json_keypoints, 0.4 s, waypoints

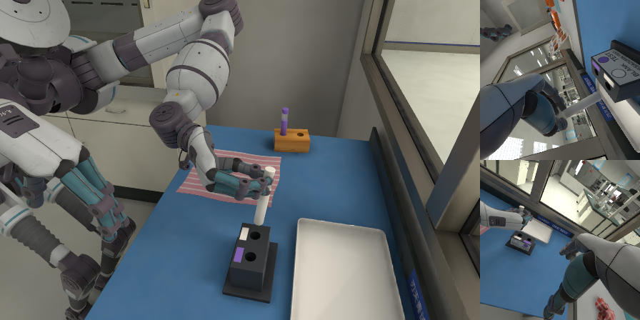R 582 -313 1107, 0 0 -100, 100 0 0, 119, tips 21 -14 152, 34 130 154, 9 130 155. L 790 -68 1033, 96 21 -17, -23 97 -12, 15, tips 22 -38 153, 34 -74 155, 10 -74 154. Base. Camera 913 -522 1411, -29 77 -57, 94 35 0
{"right": {"points": [581.7, -313.5, 1226.8, 512.1, -313.4, 1106.9, 651.1, -313.5, 1106.7], "thumb": [21.3, -13.7, 151.9], "index": [34.0, 130.2, 153.5], "middle": [8.9, 130.2, 154.5]}, "left": {"points": [674.0, -92.8, 1053.1, 785.6, -50.9, 1030.9, 793.7, -84.8, 1035.3], "thumb": [21.7, -38.4, 153.4], "index": [33.6, -73.8, 154.6], "middle": [9.6, -73.9, 154.4]}, "base": [0.0, 0.0, 0.000]}

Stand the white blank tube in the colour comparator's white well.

{"right": {"points": [581.8, -313.2, 1226.8, 512.2, -313.1, 1106.8, 651.2, -313.2, 1106.7], "thumb": [21.2, -13.5, 151.9], "index": [34.1, 130.2, 153.7], "middle": [8.3, 130.2, 154.5]}, "left": {"points": [657.8, -104.3, 1024.0, 776.5, -84.7, 1019.9, 778.1, -104.7, 1020.0], "thumb": [23.5, -56.4, 147.5], "index": [32.6, -65.3, 151.8], "middle": [8.8, -65.4, 150.7]}, "base": [-0.1, -0.1, 0.000]}
